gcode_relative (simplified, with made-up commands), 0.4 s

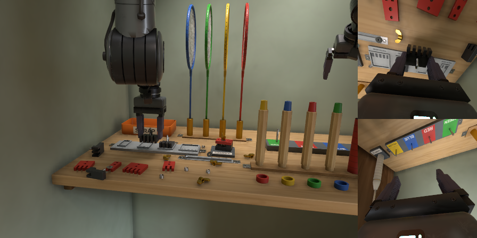R 460 -256 268, 57 -8 -82, 16 99 2, 94. L 376 328 70, 0 1 -100, -2 100 1, 54. Base. Camera -450 80 318, 96 18 -22, 19 -98 1

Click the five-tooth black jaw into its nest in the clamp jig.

T2 G91 G1 X44.4 Y-80.6 Z-2.8 A-0.1 B0.1 C-0.8 S43.8
